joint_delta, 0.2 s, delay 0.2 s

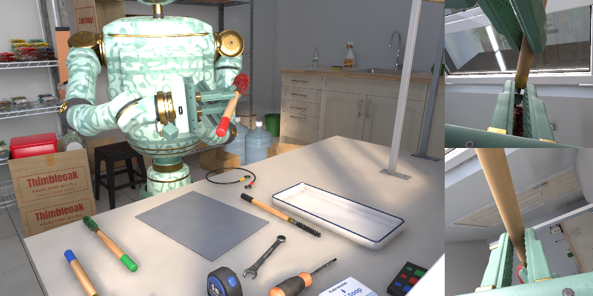R joints 63 5 -42 62 136 -60 44, 605 104 340, 9 99 6, -21 7 -98, 15. L joints 26 -6 -38 101 60 81 -71, 550 127 347, 76 53 37, 4 53 -85, 11. Torso joints 304. Base. Camera 1294 -78 462, -93 22 -31, 24 97 -2

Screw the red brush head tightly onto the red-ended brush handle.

R500500500500499501500485 L511607462481453454575498
